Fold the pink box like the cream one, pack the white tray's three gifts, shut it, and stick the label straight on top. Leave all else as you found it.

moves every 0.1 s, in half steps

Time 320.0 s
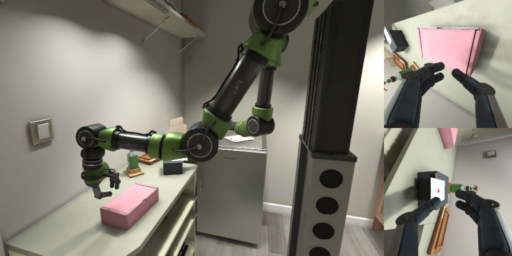C513 R497602557416531456473405486028t500477645i512522647m488522647e582556505 L425600430516582555466557425014t500516646i512485646m488485647e509544401

R502528498494500511500t500501500i500499500m500499500
R499554496488500524500
R495572495483500531500
R490568492483500531500
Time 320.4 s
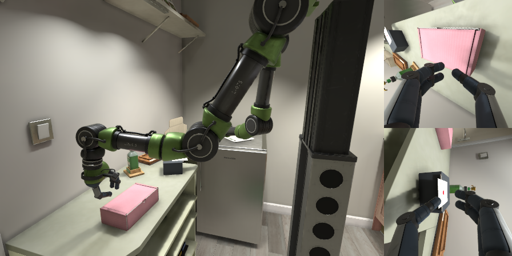C513 R496611556413516454486401492026t500478645i512521647m488521647e581555508 L425600430516582555466557425014t500516646i512485646m488485647e509544401

R482548489
R475526484494502511500
R468508481
R470502477500500500500
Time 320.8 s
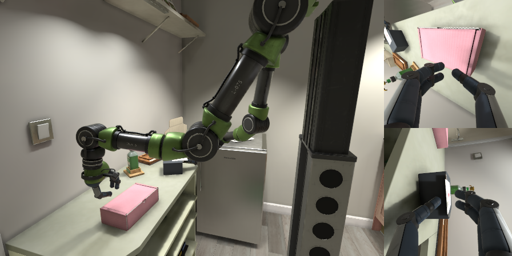C513 R492615554412508454493400496026t500478645i512521647m488521647e578555512 L425600430516582555466557425014t500516646i512485646m488485647e509544401

R477500484
hold
hold
Rt500504500i500496500m500495500
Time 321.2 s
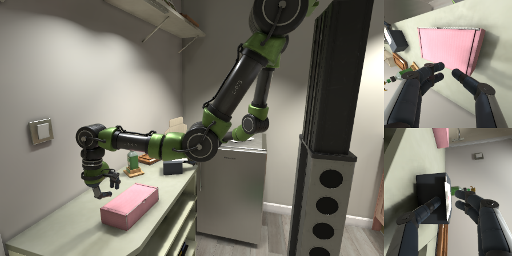C513 R489615553412509453492400496026t500478645i512521647m488521647e578555512 L425600430516582555466557425014t500516646i512485646m488485647e509544401

Rt500505500i500495500
Rt500505500i500495500m500495500
Rt500505500i500495500m500494500
Rt500505500i500495500m500495500
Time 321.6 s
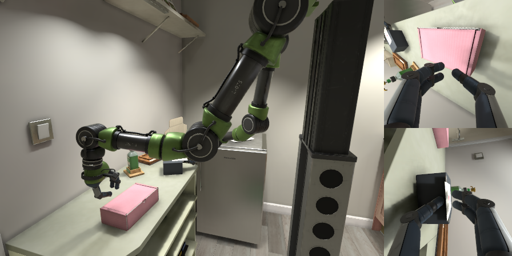C513 R489615553412509453492400496013t500484645i512515647m488514647e578555512 L425600430516582555466557425014t500516646i512485646m488485647e509544401

Rt500505500i500495500m500494500
Rt500505500i500495500m500494500
Rt500505500i500495500m500494500
Rt500505500i500495500m500494500
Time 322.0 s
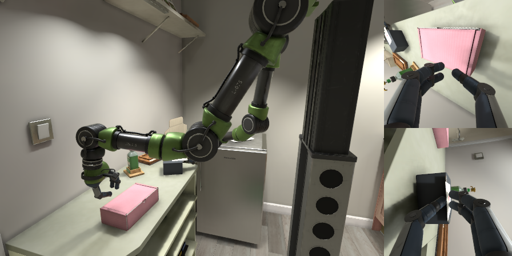C513 R489615553412509453492400496001t500490645i512509647m488508647e578555512 L425600430516582555466557425014t500516646i512485646m488485647e509544401

Rt500505500i500494500
Rt500502499i500498499m500497499
Rt500506496i500495497m500494496
Rt500511494i500492496m500490495
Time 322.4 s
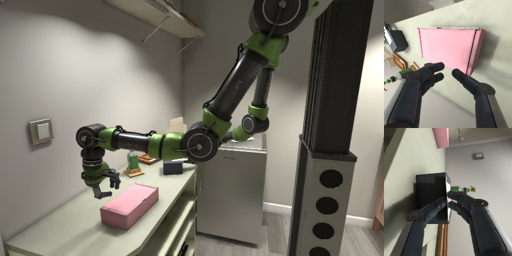C513 R489615553412509453492400496000t500492645i512507646m488506647e578555512 L425600430516582555466557425014t500516646i512485646m488485647e509544401

Rt500511494i500492496
hold
hold
Rm500490496
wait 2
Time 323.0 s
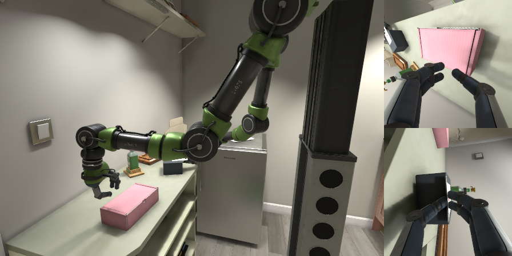C513 R489615552412509453492400496000t500493644i512506646m488506647e578555512 L425600430516582555466557425014t500516646i512485646m488485647e509544401

R506466497
R506434489498502498500
R494408454492506491500
R477404413489508484500
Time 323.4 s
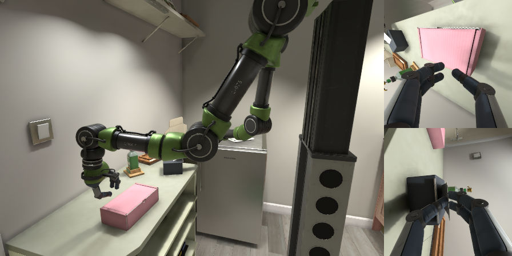C513 R489607551411510455490401497000t500493644i512507646m488505646e581555506 L425600430516582555466557425014t500516646i512485646m488485647e509544401

R460414377490510479500
R451426358494510477500
R447440351500512478500
R445450349504514477500
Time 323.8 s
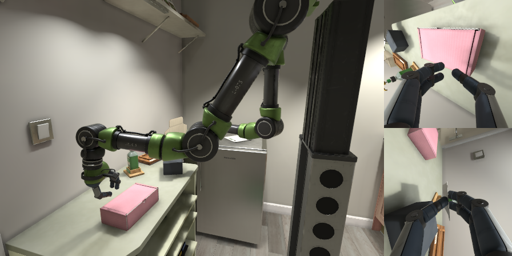C513 R481594529411521460476403502000t500493644i512507646m488505646e591555495 L425600430516582555466557425014t500516646i512485646m488485647e509544401

R445462347509516480500
R442472346511518484500
R438484344512518486500
R434496345510520490500
